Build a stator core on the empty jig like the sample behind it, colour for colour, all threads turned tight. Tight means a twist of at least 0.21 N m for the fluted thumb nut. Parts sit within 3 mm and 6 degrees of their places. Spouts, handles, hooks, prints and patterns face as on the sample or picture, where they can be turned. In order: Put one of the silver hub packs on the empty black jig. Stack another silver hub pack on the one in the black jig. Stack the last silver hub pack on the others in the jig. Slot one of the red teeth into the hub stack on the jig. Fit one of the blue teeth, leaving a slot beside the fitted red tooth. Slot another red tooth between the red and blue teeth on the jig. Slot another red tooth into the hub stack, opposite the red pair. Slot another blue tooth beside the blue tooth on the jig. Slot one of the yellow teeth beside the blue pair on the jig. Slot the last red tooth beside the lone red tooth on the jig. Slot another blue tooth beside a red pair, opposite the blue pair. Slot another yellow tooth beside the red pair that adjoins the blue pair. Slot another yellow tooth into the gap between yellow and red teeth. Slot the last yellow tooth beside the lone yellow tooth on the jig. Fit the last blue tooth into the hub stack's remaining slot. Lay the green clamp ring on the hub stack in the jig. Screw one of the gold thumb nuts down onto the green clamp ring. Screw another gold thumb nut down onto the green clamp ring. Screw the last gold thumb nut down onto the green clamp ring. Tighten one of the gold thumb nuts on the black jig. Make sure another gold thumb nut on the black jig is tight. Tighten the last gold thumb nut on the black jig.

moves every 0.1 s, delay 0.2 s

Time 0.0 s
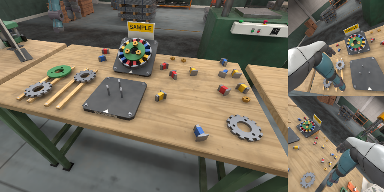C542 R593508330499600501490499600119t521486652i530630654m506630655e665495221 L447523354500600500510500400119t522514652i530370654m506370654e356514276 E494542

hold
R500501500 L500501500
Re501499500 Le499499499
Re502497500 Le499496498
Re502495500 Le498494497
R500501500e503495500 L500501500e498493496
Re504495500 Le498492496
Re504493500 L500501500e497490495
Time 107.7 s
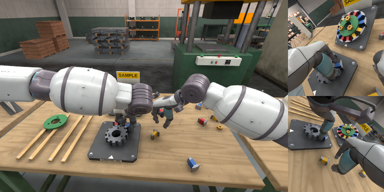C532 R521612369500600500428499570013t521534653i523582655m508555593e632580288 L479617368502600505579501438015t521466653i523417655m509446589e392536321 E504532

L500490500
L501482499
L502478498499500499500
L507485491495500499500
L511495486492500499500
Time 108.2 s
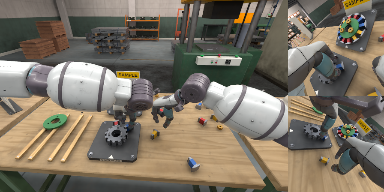C532 R521611369499600500428499570013t521534653i523582655m508555593e632580288 L479612368503600505579501438014t521466653i523418655m509446592e392533321 E504532

L508504487494500499500
L502508493e499501500
L497511496
L497511497
L497512498
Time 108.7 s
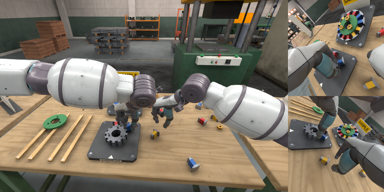C532 R521612369499600500428499570013t521534653i523582655m508555593e632580288 L482611363504600498579495439014t521466653i523418655m509446592e393533321 E504532

L498513498
L499510499
hold
Li499497501
hold
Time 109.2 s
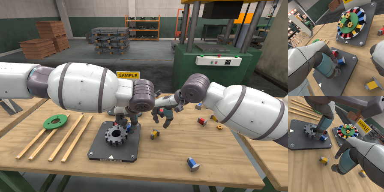C532 R521612369499600500428499570013t521534653i523582655m508555593e632580288 L481614363504600499579496438013t521466653i523420654m509446592e392534322 E504532

R500500502 L500505499
R499501509499500501500 L500498500i499496501
R497501519498500502500 L498489500498502499500
R495502534495501504500 L488479503499510499500e482485488
R493503547494502506500 L476475506500520500500i500501500e464480478
R491503557493502507500 L463483508501529500500e448486465
R490504561493502508500 L457493510501534500500
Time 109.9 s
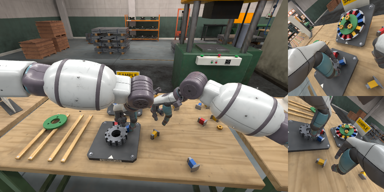C532 R519612376497600497429500570013t521534653i523582655m508555593e628580291 L480610362504600497575495434015t521466653i523416655m509446592e389532319 E504532

R490504564493502508500 L453499511501537500500
R491505563493502508500 L454501511501538500500
R492504561493501507500e448492530 L454503510502538499500e443510442
R493504555494502507500 L454505510502538499500e451510443
R494505540497502505500 L456505510501537499500e458511447
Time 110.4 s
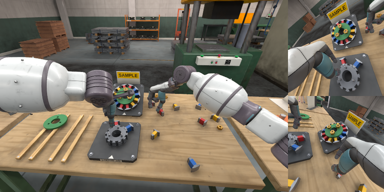C532 R515614406482597483431500572013t521534653i523582655m508555593e607582306 L459606367500600497527497404014t521466653i523417655m509446592e361531298 E504532

R496506524499501503500 L458506509501535498500
R499504512e489499504 L462506509501531498500e477504464
R501503505500501500500e495500502 L465506508501528498500e484501473
L468504508501526499500e489503480
L468505508501526499500e492506485
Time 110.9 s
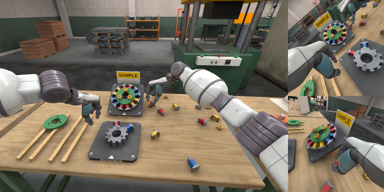C532 R512616424474594477431499573013t521534653i523582655m508555593e589578316 L438609372499600498465498406014t521466653i523417655m509446592e343535275 E504532

L468507508501526499500
L470505508501524499500
R500500500 L476504506501520499500
L483502504500515499500
L491501502500508500500
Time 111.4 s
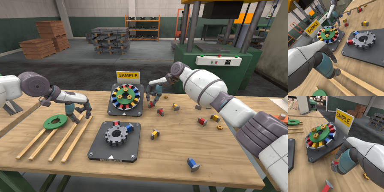C532 R512616424474594477432499573013t521534653i523582655m508555593e589578316 L422612376500600500428500431014t521466653i523417655m509446592e339538268 E504532

hold
hold
hold
R499503501
R498506502500501500500
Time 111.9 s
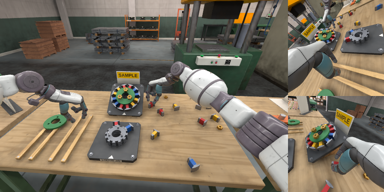C532 R512616424474594477432499573013t521534653i523582655m508555593e589578316 L417612377501600501419501441014t521466653i523417655m509446592e338539268 E504532

R498510502500502500500
R499513502
R499514501
R500512500
R500507500
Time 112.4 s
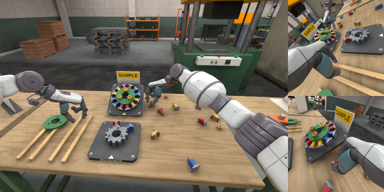C532 R511620425474594477433499575013t521534653i523582655m508555593e588579316 L417612377500600501419501441014t521466653i523417655m509446592e339539268 E504532

hold
hold
hold
Rt500504500i500496500
Rt500506500i500495500
Ri501494500
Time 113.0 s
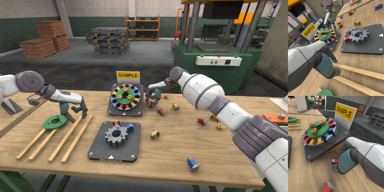C532 R511623425474594477433499575013t521534653i523582655m508555593e587581315 L418612377500600501419501441014t521466653i523417655m509446592e339539268 E504532

Rt500505500i501494500
Rt500505500i501494500
Rt500505500i501494500
Rt501506498i501493498
Rt502519493i503480492m500500497
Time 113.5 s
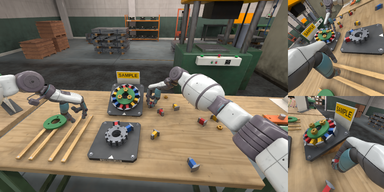C532 R511623425474594477433499575002t521541654i524574656m508555593e587581315 L417612377500600501419501441014t521466653i523417655m509446592e339539268 E504532

Rt504532486i506469485m500499496
Rt505536484i507466483
Rt505536484i507466483m500500496 L500500500
Rm500500496
Rm500500496
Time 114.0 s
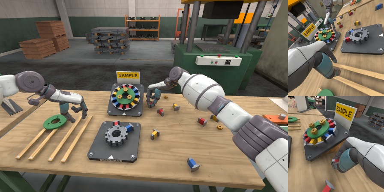C532 R511623425474594477433499575000t521543653i524571655m508554589e587581315 L417612377500600501419501441014t521466653i523417655m509446592e339539268 E504532

Rm500500496
hold
Rm500500496
R500495500
R500486500m500501497
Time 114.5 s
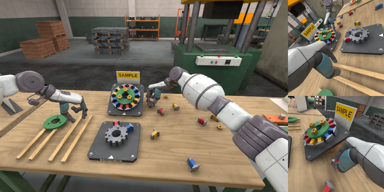C532 R511623425474594477433499575000t521543653i524571655m509554583e587581315 L417612377500600501419501441014t521466653i523417655m509446592e339539268 E504532

R500471500
R499454499e506478505
R498440497m500501499e507471506
R497434496500499500500e505468506
R491441488500497500500
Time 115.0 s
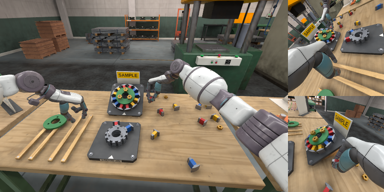C532 R511609425474594478433499575000t521543653i524571655m509555580e588576316 L417612377500600501419501441014t521466653i523417655m509446592e339539268 E504532

R482457476500495500500
R472480463499493500500
R467503456499491500500
R464520452499490500500e508521492
R463526450499490501500e507522492
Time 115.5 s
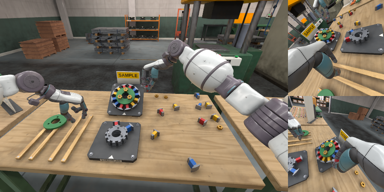C532 R503588413476594476428499569000t521543653i524571655m509556579e592567317 L417612377500600501419501441014t521466653i523417655m509446592e339539268 E504532

R462525450499490501500
R462524450500490501500
R463525450500490500500
R465524452499490500500e496519495
R471522461499492500500e495515496
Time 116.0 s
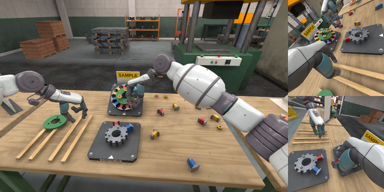C532 R484600388480594473417499556000t521543653i524571655m509556579e595578313 L417612377500600501419501441014t521466653i523417655m509446592e339539268 E504532

R481518475499495501500e496512497
R491513488
R497506496
R499501499500499500500
R500499500
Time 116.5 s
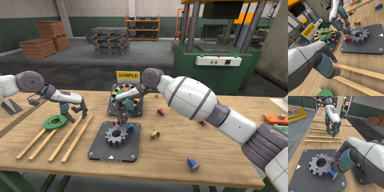C532 R473610374483594470412499548000t521543653i524571655m509556579e593586311 L418612377500600501419501441014t521466653i523417655m509446592e339539268 E504532

hold
hold
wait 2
R500502500500501501500
R501505500
R501506500
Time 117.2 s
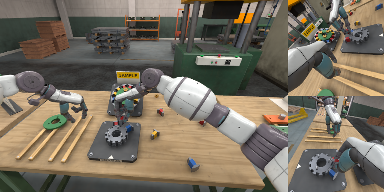C532 R473610374483594470412499547000t521543653i524571655m509556579e593586311 L417612377500600501419501441014t521466653i523417655m509446592e339539268 E504532

R500504501
R500504500
R500504500
hold
hold
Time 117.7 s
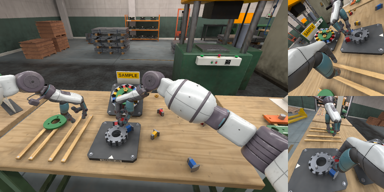C532 R473613374482594470412499548000t521543653i524571655m509556579e593588311 L417612377500600501419501441014t521466653i523417655m509446592e339539268 E504532

hold
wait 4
R500502500
R499505499
R499507499501500500500
R499506499
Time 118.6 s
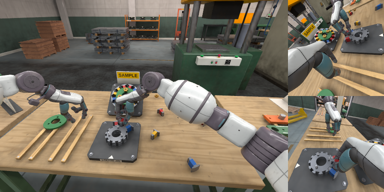C532 R473613374482594470412499548000t521543653i524571655m509556579e593588310 L417612377500600501419501441014t521466653i523417655m509446592e339539268 E504532

R500504499
hold
hold
R499503500t503518494i503482493
Rt501500500i500499500
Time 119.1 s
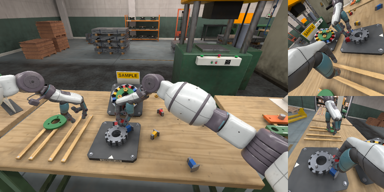C532 R473615374482594471412498548000t521543653i524571655m509556579e593590310 L417612377500600501419501441014t521466653i523417655m509446592e338539268 E504532

Rt500499500i500501500
hold
Rt501499500i500500499
Ri500501500
Rt501495500i500504500m500500501
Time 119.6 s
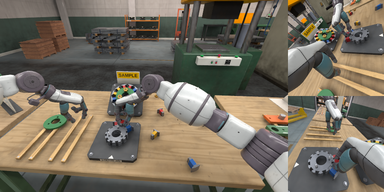C532 R473616374482594471412498548002t521542653i524573655m509556579e593590310 L417612377500600501419501441014t521466653i523417655m509446592e339539268 E504532

Rt501491500i499509500m500501504
Rt501490501i498510500m500498508
Rt501489501i498511500m500496507
Rt501489502i498511501m500499507
Rt501488502i498511501m500500506
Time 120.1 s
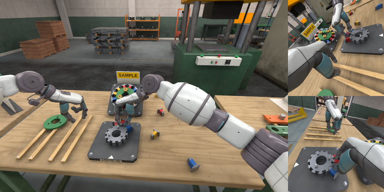C532 R473616374482594471412498548006t521540652i524577654m509556583e593590310 L417612377500600501419501441014t521466653i523417655m509446592e339539268 E504532

R500499498t501487502m500501504
R500494498t501486502i498510502m500500503
R500486498t500486503
R500478499t500490502i500500501
R502477498504500497500t500502500i501494500
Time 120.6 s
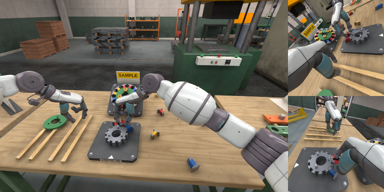C532 R473614374482594471412498548016t522534652i522586654m509554592e593589310 L417612377500600501419501441014t521466653i523417655m509446592e339539268 E504532

R504486495509499493500t500508499
R506495492512499490500t500509499i501495499e512482502
R507498491513500490500i500498500
R506499491513500490500
R506500492512499490500
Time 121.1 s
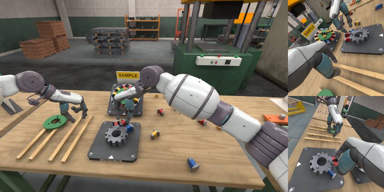C532 R475607372490598481412500547016t522532653i523583655m509554593e596583312 L417612377500600501419501441014t521466653i523417655m509446592e339539268 E504532

R504502493508499493500
R501506495504500496500
R499510496501500499500
R498511496
R499511496
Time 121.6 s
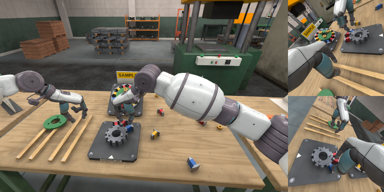C532 R478608369504600498412504547013t522534653i523582655m509554593e599578312 L417612377500600501419501441014t521466653i523417655m509446592e339539268 E504532

R499511497
R499513497
R500514497
R500512498
hold
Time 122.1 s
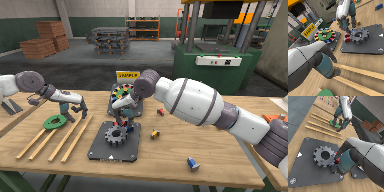C532 R477612368503600498412504547013t522534653i523582655m509554593e599581311 L417612377500600501419501441014t521466653i523417655m509446592e338539268 E504532

hold
Ri500501500
Lt500501500i500498500m500500501
Lt500511502i500487502m499499513
Lt500528503i503470502m498488538
